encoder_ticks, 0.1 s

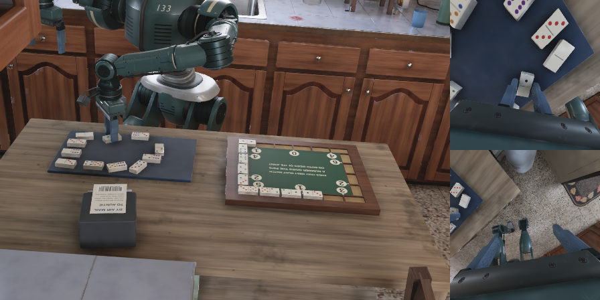R joints 120 53 -97 119 -66 97 -114, 364 -203 1063, 0 0 -100, 0 -100 0, 110. L joints 99 29 -108 103 -85 75 42, 433 94 877, -1 1 -100, -50 -87 -1, 30. Torso joints 352. Base. Camera 1523 1001 1647, -78 -38 -50, -48 88 7
3418,2655,945,3397,1301,3149,746,110,3172,2377,814,3222,1077,2903,2530,30,352,0,0,2048

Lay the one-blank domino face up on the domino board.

3418,2655,945,3397,1301,3149,746,110,3172,2377,814,3222,1076,2903,2531,15,352,0,0,2048
